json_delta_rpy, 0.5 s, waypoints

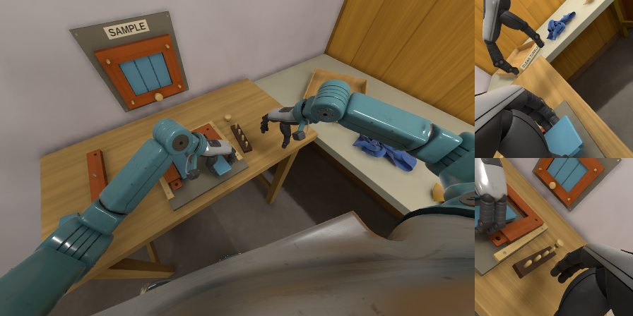R 443 -267 973, 1 0 -100, 94 35 1, 75, tips 15 2 124, 21 91 126, 4 92 125. L 425 -75 918, 0 0 -100, -26 97 0, 46, tips 15 -15 124, 21 -75 125, 4 -76 125. Base. Camera 119 -24 1403, 54 -19 -82, -33 -94 0

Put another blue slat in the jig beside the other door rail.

{"right": {"position": {"x": -0.2, "y": 0.1, "z": 0.2}, "grip": 0.79, "thumb": {"thumb_x": 0.1, "thumb_y": 0.1, "thumb_z": 0.0}, "index": {"index_x": 0.0, "index_y": 0.2, "index_z": 0.0}, "middle": {"middle_x": -0.1, "middle_y": 0.7, "middle_z": 0.2}}, "left": {"position": {"x": -0.5, "y": 0.5, "z": -6.2}, "rotation": {"roll": 0.0, "pitch": -1.1, "yaw": 0.1}, "grip": 0.33, "thumb": {"thumb_x": 2.5, "thumb_y": -35.8, "thumb_z": -9.9}, "index": {"index_x": -0.5, "index_y": 23.3, "index_z": -5.8}, "middle": {"middle_x": 0.6, "middle_y": 12.6, "middle_z": -3.3}}}
